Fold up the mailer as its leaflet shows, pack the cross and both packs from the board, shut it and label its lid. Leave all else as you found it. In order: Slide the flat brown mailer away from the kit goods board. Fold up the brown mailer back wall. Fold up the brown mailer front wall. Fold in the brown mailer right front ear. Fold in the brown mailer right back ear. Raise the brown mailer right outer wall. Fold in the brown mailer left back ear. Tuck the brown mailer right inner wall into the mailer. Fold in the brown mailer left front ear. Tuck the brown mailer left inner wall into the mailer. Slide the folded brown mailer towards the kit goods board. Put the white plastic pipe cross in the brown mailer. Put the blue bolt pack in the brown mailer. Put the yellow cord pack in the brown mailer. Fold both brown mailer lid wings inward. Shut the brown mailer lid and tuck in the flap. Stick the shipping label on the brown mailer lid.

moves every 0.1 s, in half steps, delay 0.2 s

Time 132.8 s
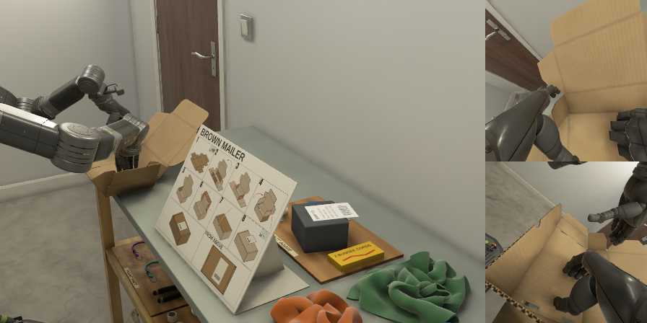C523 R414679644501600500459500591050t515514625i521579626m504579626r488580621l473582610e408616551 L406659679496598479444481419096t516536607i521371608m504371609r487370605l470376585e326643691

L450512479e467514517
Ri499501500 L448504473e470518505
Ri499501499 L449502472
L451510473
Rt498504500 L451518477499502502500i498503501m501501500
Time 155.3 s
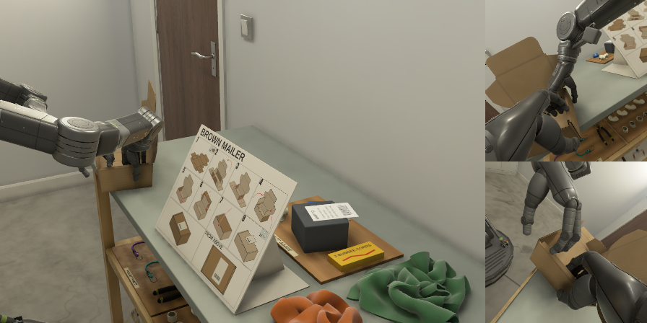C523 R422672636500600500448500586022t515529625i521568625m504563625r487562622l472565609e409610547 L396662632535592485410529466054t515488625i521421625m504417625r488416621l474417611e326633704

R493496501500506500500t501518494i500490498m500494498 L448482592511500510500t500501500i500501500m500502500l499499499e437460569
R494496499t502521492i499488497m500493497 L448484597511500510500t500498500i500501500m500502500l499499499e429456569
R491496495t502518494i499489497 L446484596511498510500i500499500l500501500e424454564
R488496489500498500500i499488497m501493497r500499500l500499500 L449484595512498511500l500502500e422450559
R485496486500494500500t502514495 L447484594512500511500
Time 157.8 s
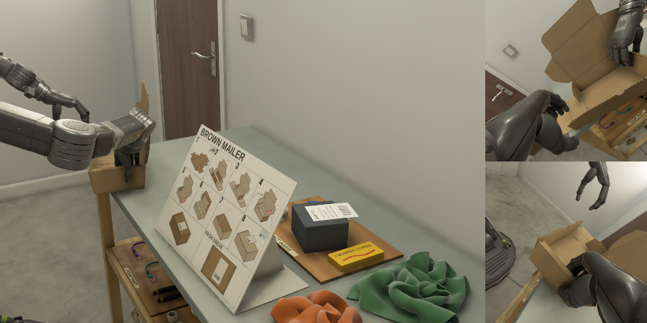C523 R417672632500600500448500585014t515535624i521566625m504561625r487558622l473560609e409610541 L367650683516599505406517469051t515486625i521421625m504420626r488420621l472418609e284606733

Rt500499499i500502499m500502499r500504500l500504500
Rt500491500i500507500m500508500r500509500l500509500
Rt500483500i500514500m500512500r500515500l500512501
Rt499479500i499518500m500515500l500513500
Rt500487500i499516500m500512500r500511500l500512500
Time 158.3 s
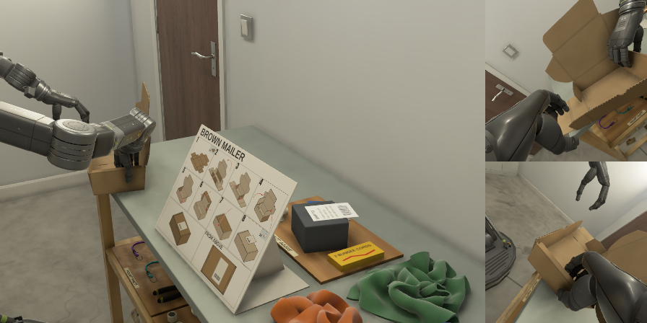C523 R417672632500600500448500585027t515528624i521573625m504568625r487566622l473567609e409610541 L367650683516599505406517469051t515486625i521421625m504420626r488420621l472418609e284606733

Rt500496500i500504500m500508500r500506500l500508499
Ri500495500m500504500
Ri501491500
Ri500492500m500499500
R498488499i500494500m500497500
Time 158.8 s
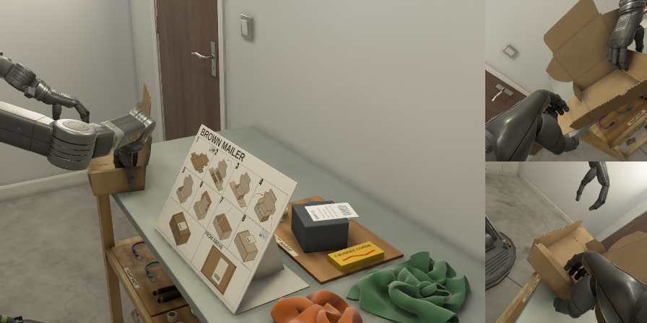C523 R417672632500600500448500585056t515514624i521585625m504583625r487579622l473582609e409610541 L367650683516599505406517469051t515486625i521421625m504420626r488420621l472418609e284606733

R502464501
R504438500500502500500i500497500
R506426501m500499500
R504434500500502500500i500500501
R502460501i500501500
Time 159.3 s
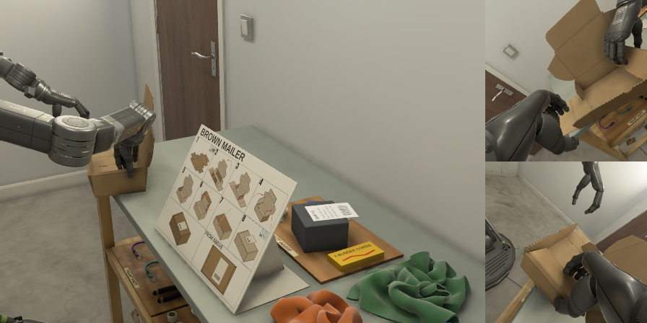C523 R418665632500600500448500586050t515514624i521578625m504580625r487579622l473582609e409608541 L367650683516599505406517469051t515486625i521421625m504420626r488420621l472418609e284606733

Ri500502500
R498496499
hold
L501498498t500501500i500498500m500499500r500498500l500498500
R495500493500508500500m500500501e499492488 L511496497498496504500t500507500i500492500m500493500r500493500l500493500
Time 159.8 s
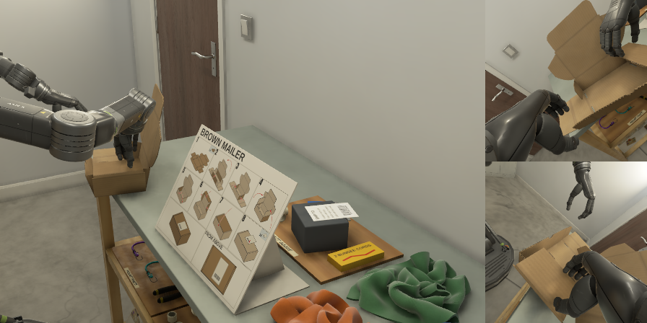C523 R418658632500600500449500586051t515514624i521579625m504579625r487579622l473582609e410604540 L367650683516599505406517469051t515486625i521421625m504420626r488420621l472418609e284606733

R490502488500516500500 L528496494494492508500t500512500i500487500m500487500r500487500l501491499
R489502483501522498500 L539494489491490513500t500517500i500484500m500483500r500484500l501489497e562498494
R487504482500524500500 L543496486490490515500t500518499i500484500m500482500r500486500l501489495e565496491
R488504480500524500500 L543494486491488513500t500518496i500483497m500482498r500485499l499485492
R487504482500524500500 L542494488491488513500t500518493i500483493m500483495r500483496l499484491
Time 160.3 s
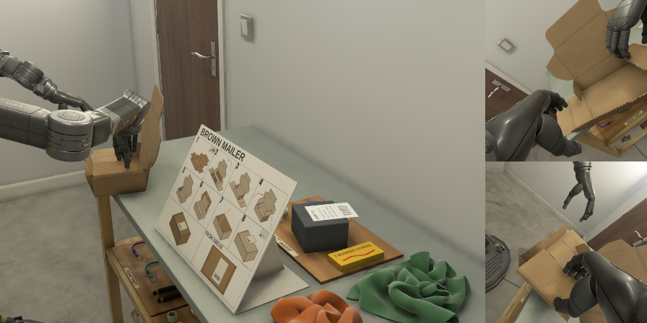C523 R417658631500600501458500591051t515514624i521579625m504580625r487579622l473582609e410603537 L372650682510599502407510464080t515501625i521406626m504406626r487405622l473407608e291607733

R489504487498518499500 L541496490491488513500t500516492i500485492m500487494r500485494l499482488
L539498491492488512500t497511494i500488493m500489494r500490495
L538502492491488509500t499507496i500493495m500493496r500492495
Rm500499500 L538504492492488507500t500503498l499496497
L536506491492486507500
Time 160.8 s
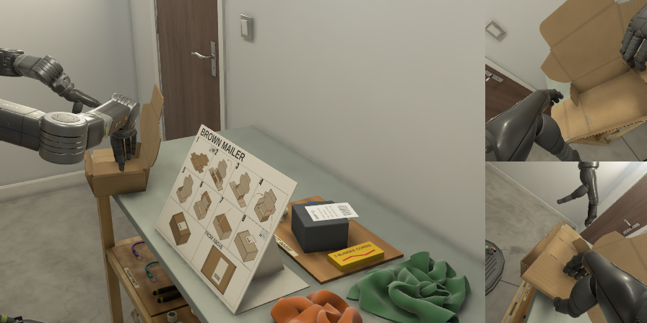C523 R415659628501600501472500596051t515514624i521579625m504580625r487579622l473582609e408602531 L382650679499600494411497455096t514524617i521383618m504383619r487384616l473387596e305607729

L534508491495486506500t501500500
L531508491495486506500
L531510491495486506500
Rm501499500 L533510492493484505500
L533510492493484505500
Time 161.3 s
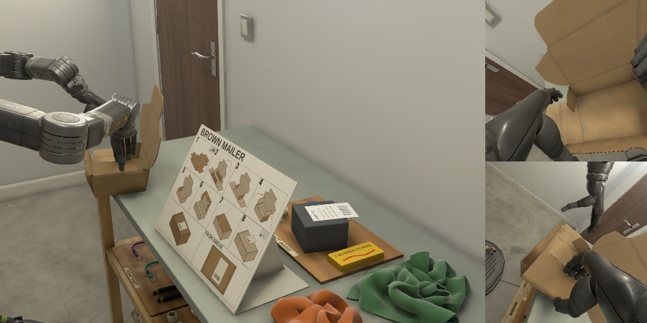C523 R415659628500600501471500596051t515514624i521580625m504579625r487579622l473582609e408602531 L391652678494599488417489446096t515525616i521382616m504380618r487380614l472384593e314609725

L533510492494486504500
L530508493495486504500
Ri501499501 L521506495496490503500e523498487
Rm499501500
hold
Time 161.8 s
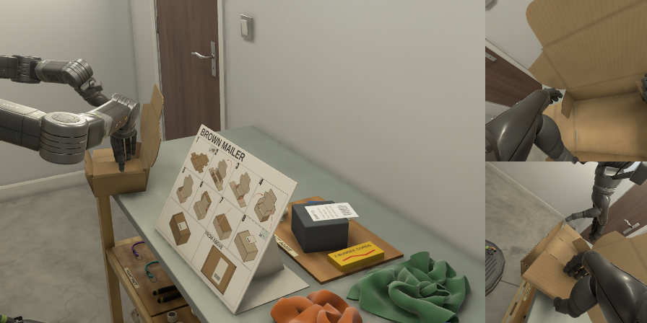C523 R415659628500600500471500596051t515514624i521580625m505579625r487579622l473582609e408602531 L399655676492598482424482437096t515525616i521382616m504380618r487380614l472384593e322611720

L498498499500500500500
Ri500498500 L497498501
L496506498
L490524497
Ri500498499 L483540494
L474540493
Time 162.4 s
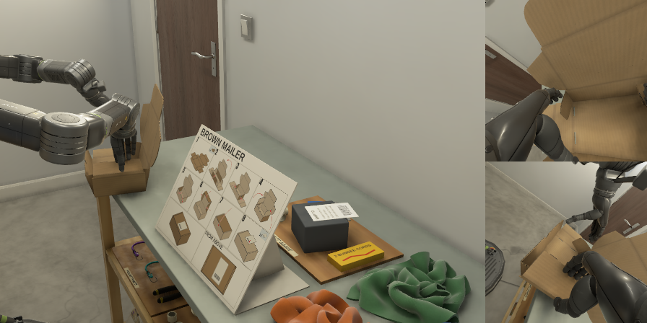C523 R415659628500600501472500596051t515514624i521580626m504580625r487579622l473582609e408602531 L399656675492598481425481436096t515525616i521382616m504380618r487380614l472384593e324610719

L467530494500502500500
L463524501500512500500
Ri500501500 L462526508500518500500m501502500
L470526509505520496500i501502502
Rm501499500 L480528508508514488500i501503502
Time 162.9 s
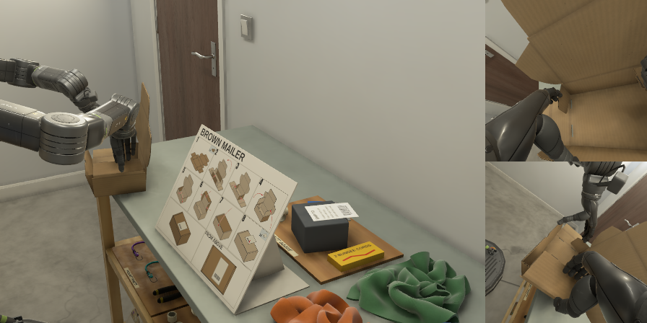C523 R415659628500600500471500596050t515514624i521578625m504580625r487579622l473582609e408602531 L393662674493598483422484439096t515525616i520380615m503379617r487380614l472384593e319614720

L489530503514506482500
L495530497515496480500
Ri500502500 L501524489508486488500i501503502
L507516486502478496500e528516476
Ri500502501 L511512483498472504500
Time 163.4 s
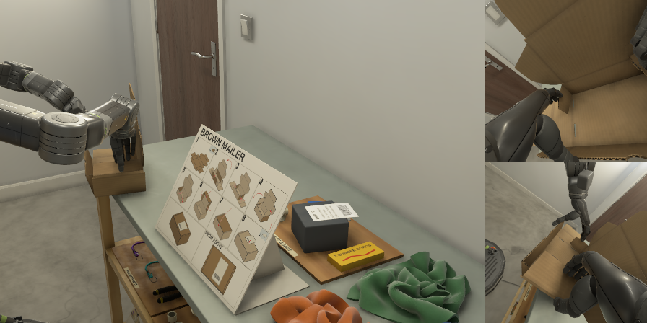C523 R414659628500600500471500596050t515514624i521578625m504579625r487579622l473582609e408602531 L390666676505600493418500443096t515525616i521380615m504381617r487380614l472384593e312617723

L514512482497470505500i501504502
L514512482496468507500t500499500m501502501
Ri500499500 L513512484496472507500i500505502
Lt502499500i500506503
hold
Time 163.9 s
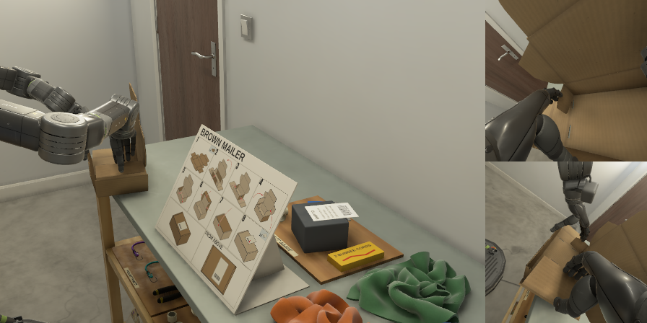C523 R414659628500600500471500596051t515514624i521580626m505579625r487579622l473582609e408602531 L393667672510599497434505425096t513526616i522379615m504380617r487380614l472384593e320621716

Lt503499500m501503502
R499498502 L499512502495500506500i499507503
hold
hold
Li499507503m501503501
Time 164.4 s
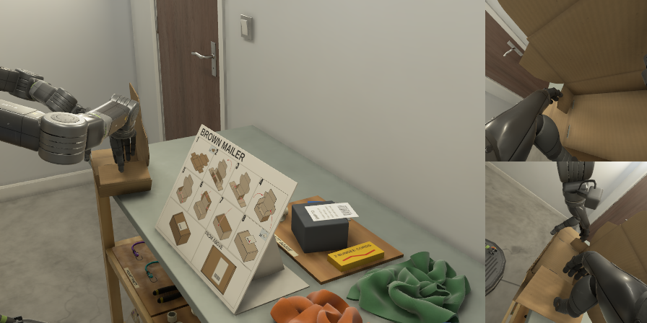C523 R414659628501600500471500596050t515514624i521580626m505579625r487579622l473582609e408602531 L394667671510599498437505422096t515525615i522380616m504380617r487380614l472384593e323623714

Li498507504m501503501
R505494496505500503500t500495500i500505499m499506500r500506500l501502500 L498512499494496508500
R514482487520500506500t500490500i500511499m499511500r500511500l500509499 L502514496494492508500i498508504m501503501
R524476476531502509500t500485500i500516500m500516500r500516500l500512498 L505514494494486508500
R525478470536502509500t500487500i500513500m500513500r501513500l500511498 L506516492495484506500t502499501
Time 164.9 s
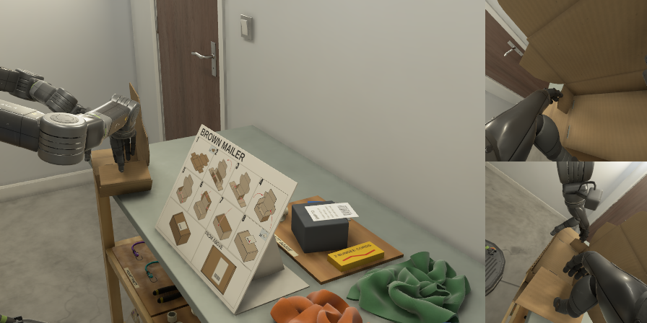C523 R415658627500600502471498596055t515512624i521582625m504582625r487582622l473583609e408602530 L394667671510599498438505422096t515525615i522380616m504381618r487380614l472384593e323623713

R523492469535502511500 L506516492495484506500
R517506471533502510500l500504499
R512520472531502509500 Li498509503
R509528478529500508500
R504534488528500507500e477536484
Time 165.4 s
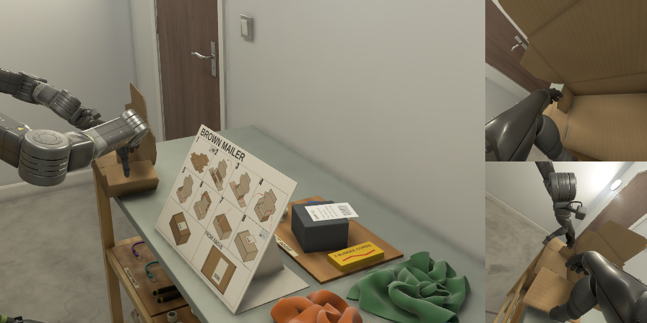C523 R419656621492595530474469591085t515497624i521597625m504597625r488597622l473596607e401608518 L396667669511599499446506416096t515525615i522380616m504381617r487380614l472384593e327624710

R500540504521500507500 Li497509504
R494536520514500503500
R490526533510500503500
R488508541 Li497510505m502503501
R487490547498500499500 Lt501499501
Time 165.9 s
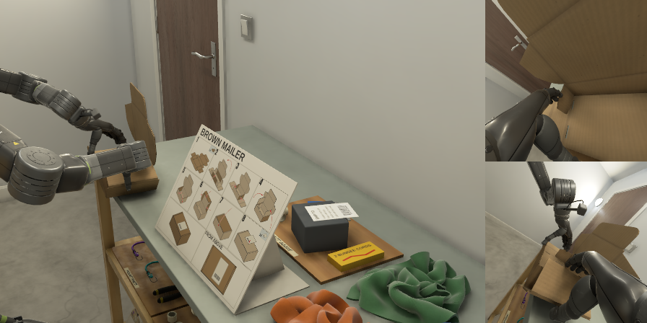C523 R419664621487588546476452584085t515497624i521597625m504597625r488597622l472598606e396617515 L396667669511599499446505416096t515525616i522380616m504381617r487380614l472384593e327624710

R485480551490500497500
R482480556484500496500 Li497511504
R483486550484500496500 Lt501499500
R491492531t500502501
R495496513496500498500
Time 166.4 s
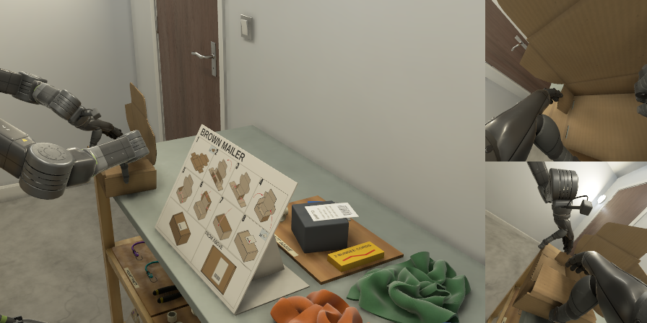C523 R416662631488589543475455586087t515495624i521597625m504597625r488597622l472598606e400617522 L396667669511599499446506416096t515525616i521381616m504381617r487380614l472384593e327624710

Rt499507502
Rt499509502
Rt500510502 Lm502502500
Rt500507502i500497500m500498500r500498500l500502499
R504504497500498500500t500504501i500491500m500492500r500493500l500498501 Li496511504
R511506492500494500500i500487500m500488500r500489500l500499501 Lt501500500m501501501
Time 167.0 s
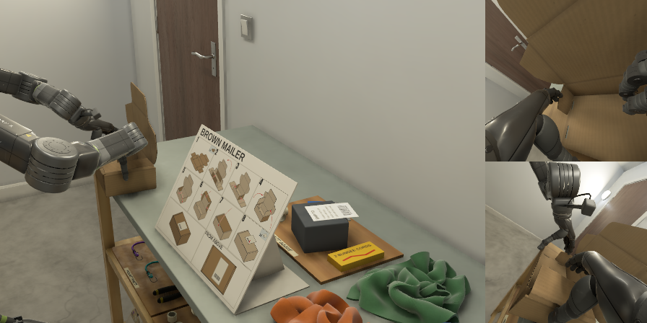C523 R415661634489592539475460588090t515491624i521597625m504597625r488597622l472598606e402615525 L396667669511599499446506416096t515525615i521381616m504382617r487380614l472384593e327624710

R516508490500492500500t500503501i500487500m500488500r500489500
R516506495498490499500t500504501i500499500m500499500l500495502 Li496512505m501501501
R513506497494490499500t500516501i500495500m500499500r499495500l500491503
R512506502490490497500t500501500i500498500m500498500r499499500l500494502e512488520
R512506504490492497500t500503499i500495500m500495500r500496500
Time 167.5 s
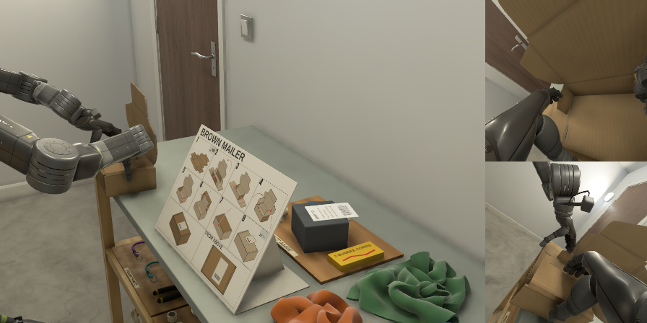C523 R418663632488592538471460587074t515495625i521583625m504584625r488585622l473595607e402616526 L396667669511599499446506416096t515525615i521381616m504381617r487380614l472384593e327624710

R510504503491492495500t499493499m500495500l499500499
R508504502488496496500t500504500i500496500m500499500l499498499 Lm502501501
R505504503487498495500t500520500i500489499m500495499l499497499 Lt501500500i497513505
R503502504489500495500t502535498i500483497m500491498
Rt502535495i499483496m500489498
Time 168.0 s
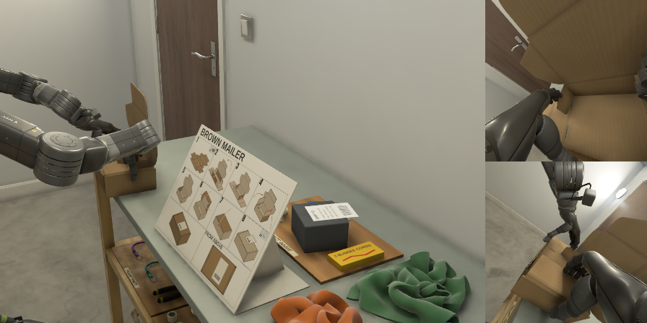C523 R420664632488595530464468587067t515499625i521579625m504582625r488581622l473584611e405614530 L397667669511599500446506416096t515525615i521381616m504381617r487380614l472384593e327624709

Rt502532493i499483496m500488498r500492500l500492500 Lm502502501
Rt501522494i500486498m500487499r500486500l500487500
Rt500508497i500491500m500491500r500482500l500483500 Li498513506
Rt499500500i500495501m500495501r500485500l500486500 Lt501501501
Rt499497501i500499501m500500502
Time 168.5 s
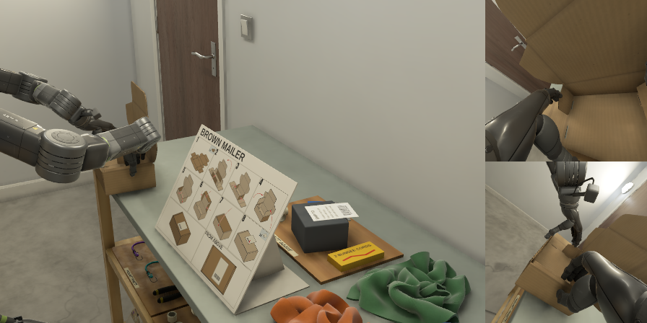C523 R421665631491596525463473589019t516528623i521559623m504565623r488571622l473572610e405612531 L397667669511599500446506416096t515525615i520381616m504381618r487380614l472384593e327624710

Rt499497501i500501501 Li499514505
Rt500502500i500501501m500499501l500498500 Lt498499500m501501501
Rt500503499i500498500m500497500r500495500l500494500
Rt500503499i500497500r500494500 Lm500501500
Rt500501500
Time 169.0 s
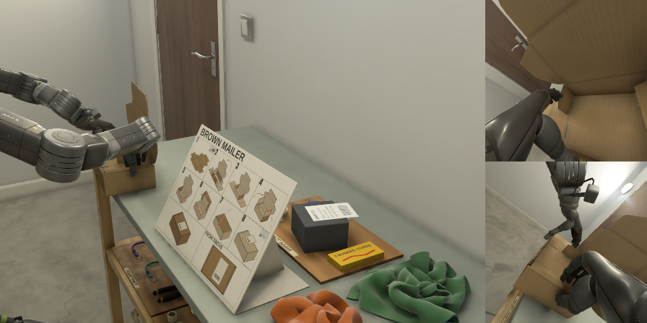C523 R421665632490596526463473589024t515521624i521559625m504562625r488559622l473561610e406612531 L397667669511599500446506416096t515526616i521381616m505381618r487380614l472384593e327624710

R500502504497500501500t500507499i500496500m500498500r500498499 Lt501499500
R499508506490500497500t501519496i500492498m500495499r500497499
R497512505481500493500t503532490i499486494m500493497r500496498 Lt502500499i499513505m501500500
R495514509476500490500t503536487i499484493m500492497 Lm500499500
R494516512476500490500t503535487i499484493m501493497r501495498l500499500
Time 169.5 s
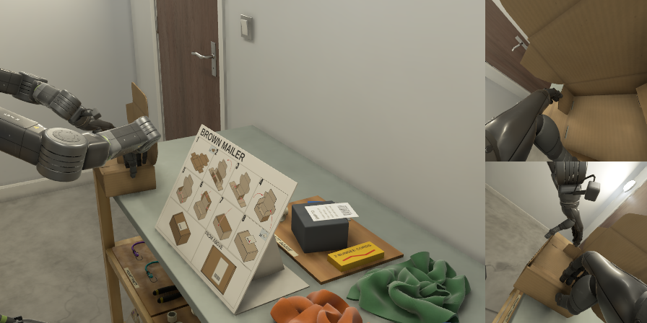C523 R421666632491597522463476590018t515523624i521555625m504557624r488554622l473555610e406612532 L397667669511599500446506416096t514525616i521381616m504381618r487380614l472384593e327624709

R495516511480500492500t503526490i499483493m501493498r501494497l500496500
R495518504483500494500t503524491i499482493m501492498l500495500 Lt502500501i500514506
R497526501485498494500m500493498
R498532499487498495500t502526490m500495498l501497499 Lt500500501
R500536496487500495500t503528488r500498499 Lt499500500i499515506
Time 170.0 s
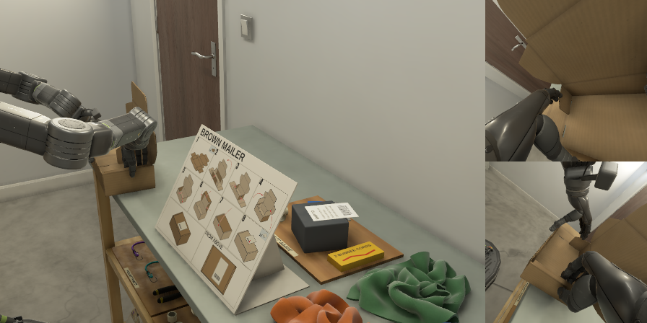C523 R421668632498600506462493592003t516532622i522550624m505551623r488551621l472552610e409608537 L396667669511599500446506416096t516525615i521381616m504381618r487380614l472384593e327624710

R501538494487500498500
R500540491488500498500e503498511
R501542489489500499500 Li499516506
R502540488493498501500
R504536484498496504500 Li499517506
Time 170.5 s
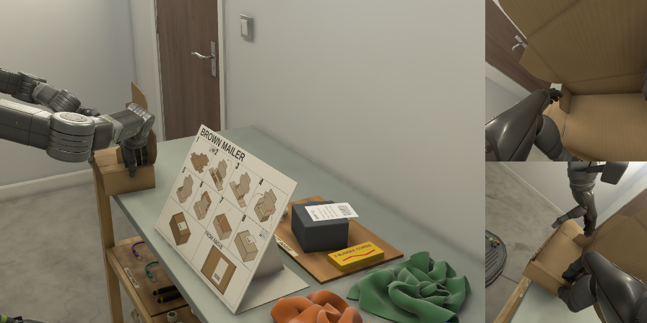C523 R421669632502600499462502592003t516533622i521550625m505551623r487551620l473551609e410605540 L396667669511599499446505416096t515525616i521380616m504381618r487380614l472384593e327624709

R505534482503496504500
R506534480503496504500 Li498516506
Li498516506
R504532484498498504500 Li497516506
hold
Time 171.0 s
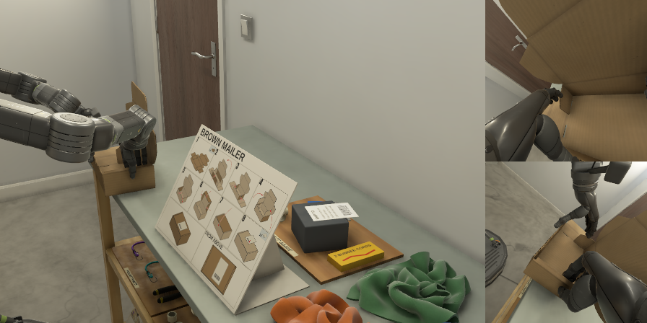C523 R421669632502600501459499591003t516534622i521552625m505552623r487552620l473551609e410606540 L396667670511599499446506416096t515525616i522381616m504381618r487380614l472384593e327624710

R504530484496498503500
hold
R504528484 Li498517506
hold
hold
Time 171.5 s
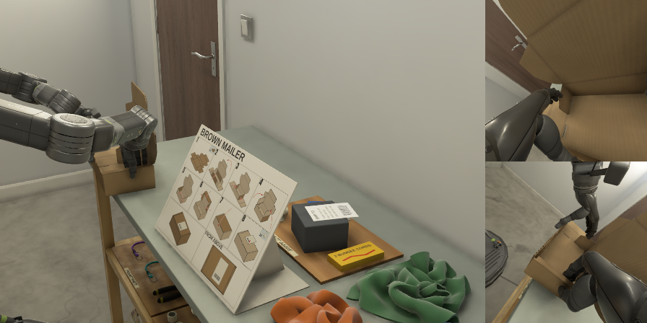C523 R421669632501600502457499590003t516535621i521552625m505552623r487552621l473551609e410606540 L396667670511599499446506416096t515525616i521381616m504381618r487380614l472384593e327624710

R501518489 L493492496494502508500t500497502i499511506m500505503r500504503l500504503e499490506
R499510493 L488470494495506506500t500490506i500511507m500510506r500509506l500509507e498480512
R499510493 L488454494499514502500t500488507i500512507m500513507r500512507l500511508
L489450495502524496500i501509505m500512505r500513505l500510507
R498510495 L487454498506532492500t500493503i500511503m500512502r500512503l501510506
L487456498509536491500t500491503i500510502m500511501r500510501
L488462489509536491500t500488502i500510500m500512500r500511501l501505503
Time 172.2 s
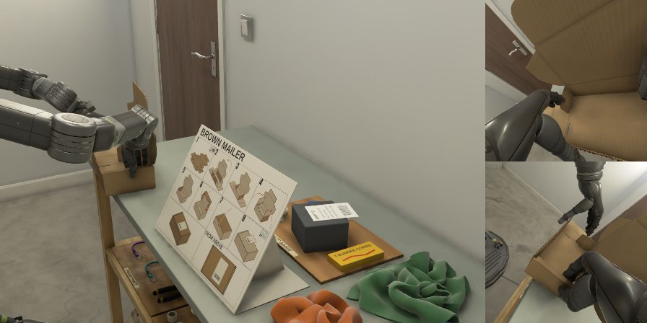C523 R422669631500600501457499590003t517534622i521552625m505552623r487551620l473550609e410606540 L394661669511599498439505421096t515515622i521394624m504393625r487392620l472395601e326620712

L486464475507532490500i500510500m500511500r500512500l500503502
L483474458504524488500t500490500i500503500m500505500r500505500
L482480443500520487500t500492499i500504500m500504500r500504500l500506503e511498492
L484492426497516487500t500494501i500504500r500502500l500506503e523508481
L491500417495516488500t500500499i500500499l500499500
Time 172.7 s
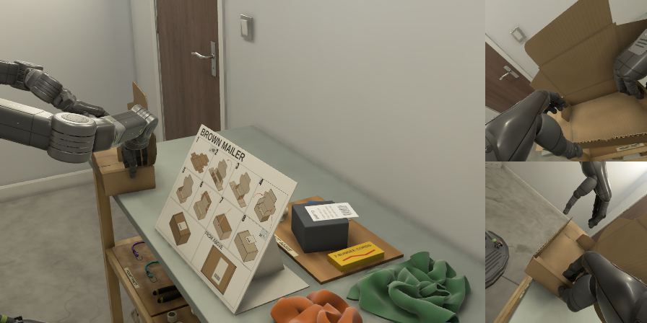C523 R422669631500600501457499590003t517534622i521552625m505552623r487551620l473550609e410606540 L392652665519598501421516440076t515501625i521410626m504410625r488409622l472403606e323616717

L499510410494516490500t500498500i500499500l500502501
L509516408492520489500t500490499i500503500m500502500r500501500
L520520409493524487500t500499500i500501500m499501500e529522461
L529524414493530487500e524516467
L534526416495534488500l500501500e519512472
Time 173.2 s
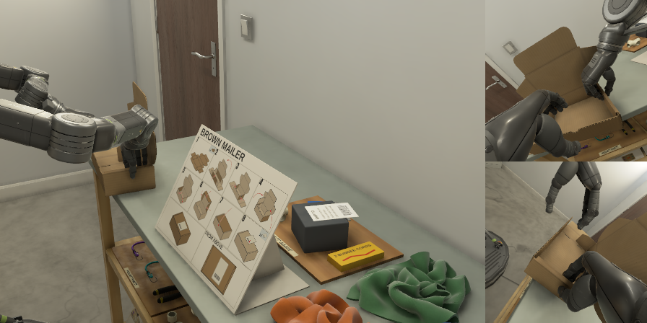C523 R422669631500600501457499590003t517534622i521552625m505552623r487551620l473550609e410606540 L391652645528596494415521451067t515494624i521411625m505411625r488411622l472408608e329620710

L535528423495534488500e515514476
L526518450496522491500
L510508480l500501500
L501498498498502499500l500499500
Ll500499500
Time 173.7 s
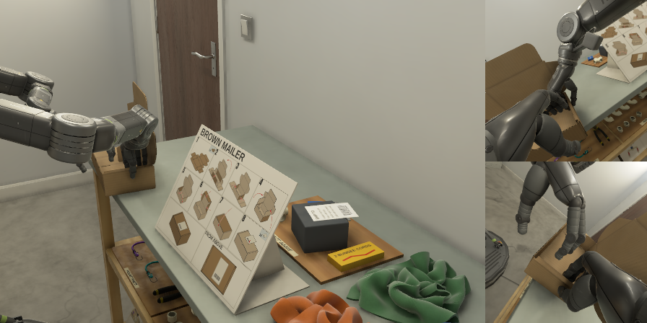C523 R422669631500600501457499590003t517534622i521552625m505552623r487551620l473550609e410606540 L399658626533593483408528471068t515495624i521412625m504412625r488411622l472410609e334624703

hold
L505510503501502498500
L516532508499504497500
Rt502525489l499499500 L518546509
L509542509
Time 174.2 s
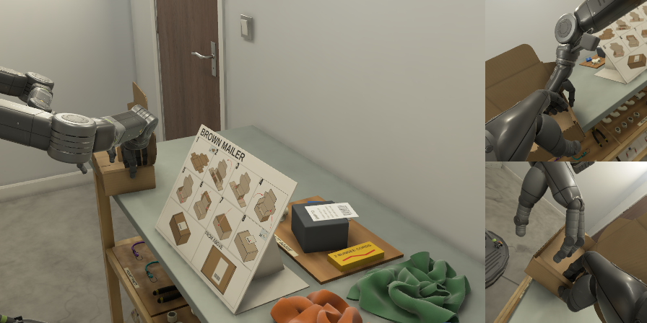C523 R422669631500600501457499590003t517534622i521552625m505552623r487551620l473550609e410606540 L399659626534592482408528472068t515495624i521412625m504412625r488411622l472409609e334624703

L502532505500502500500
L498532504e493508501
L498534504e496506498
L501532503i499503501
Li499505501
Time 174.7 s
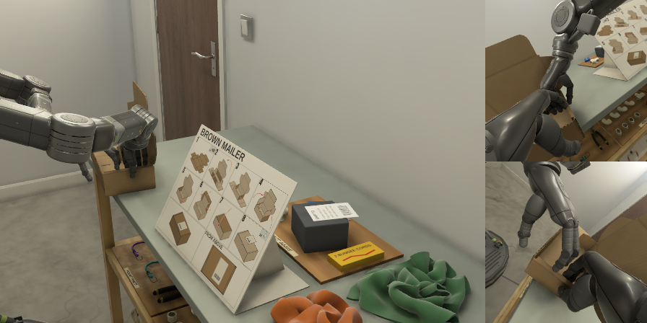C523 R422669631501600501457499590003t516534622i521552625m505552623r487551620l472550609e410606540 L402665627536591481408531475069t515495624i522410625m504412625r488411622l472409609e331627704

Li498506502
Li498507502
hold
Rt502526489l501500500 Li497508501
hold
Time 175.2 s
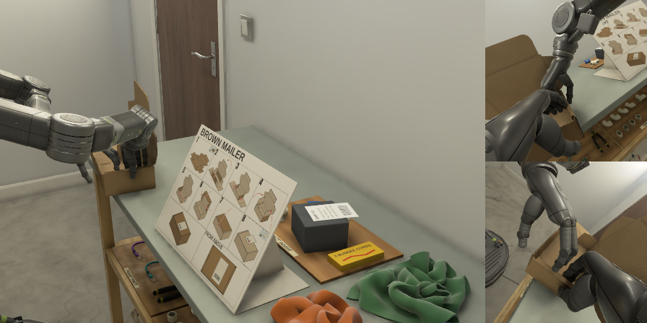C523 R422669631501600501457500591004t516534622i521553626m505552624r487552621l472550609e410606540 L401666627538590481409533475070t515495624i522408625m504412625r488411622l472409609e331628704

Li497509500
hold
Li498510500
Li498510501
hold
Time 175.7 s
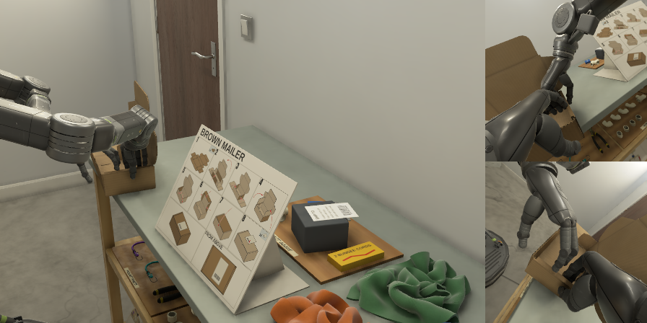C523 R422669631501600501457500591004t516534622i521553626m505553624r487552621l473551610e410606540 L401666627539590481409534475069t515495624i521409625m504412625r488411622l472409609e331628704

Li498510501
Li498511501
R498506499t501520492i499484492m500495497r501498500l501499499
R498502499t500514496i499488495m500497499r501499500
R497500501t500509498i500490496m500498499 Li498512501
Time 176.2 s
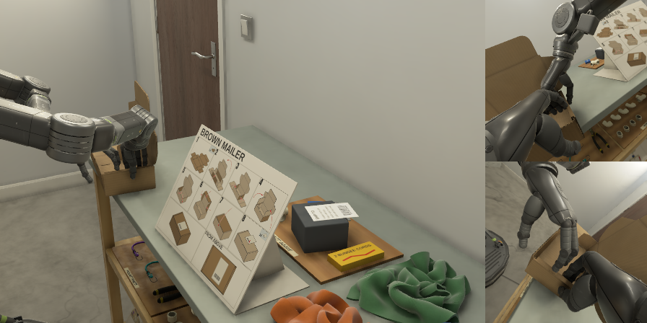C523 R422669631501600501457500590004t516534622i521553626m505553624r487552621l473551610e410606540 L401666627539590481409534475069t515495624i521410625m504412625r488411622l472409609e331628704

Rt500506499i501492497r500499500l501500500 L500528504
Rt500504499i501493497m500499499l500501500
R500500500t500503499i500494498m500499500r499500500 Li498512500
Rt500502499i500495498
Rt500502500i500496499m499500500 Li498513500
